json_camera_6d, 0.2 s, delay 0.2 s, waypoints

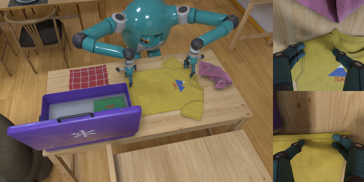R -49 -72 1422, -2 61 79, -21 -78 60, 70, tips 0 -44 146, 12 43 147, -12 43 147. L 365 -141 1475, -2 62 78, 21 77 -61, 70, tips 0 44 145, 12 -43 147, -12 -43 147. Base. Camera 1097, 1 -61 -79
{"right": {"position": [-0.049, -0.072, 1.422], "rotation": [-0.978, 0.152, -0.142, -0.207, -0.775, 0.597], "gripper": 0.070, "thumb": [0.000, -0.044, 0.146], "index": [0.012, 0.043, 0.147], "middle": [-0.012, 0.043, 0.147]}, "left": {"position": [0.365, -0.141, 1.475], "rotation": [0.978, -0.154, 0.144, 0.210, 0.766, -0.607], "gripper": 0.070, "thumb": [0.000, 0.044, 0.145], "index": [0.012, -0.043, 0.147], "middle": [-0.012, -0.043, 0.147]}, "base": [0.000, 0.000, 0.000]}

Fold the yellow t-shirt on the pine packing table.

{"right": {"position": [-0.049, -0.068, 1.426], "rotation": [-0.978, 0.155, -0.138, -0.207, -0.779, 0.592], "gripper": 0.070, "thumb": [0.000, -0.045, 0.146], "index": [0.012, 0.043, 0.147], "middle": [-0.012, 0.043, 0.147]}, "left": {"position": [0.365, -0.138, 1.479], "rotation": [0.978, -0.154, 0.144, 0.210, 0.767, -0.607], "gripper": 0.070, "thumb": [0.000, 0.045, 0.146], "index": [0.012, -0.043, 0.147], "middle": [-0.012, -0.043, 0.147]}, "base": [0.000, -0.001, -0.001]}
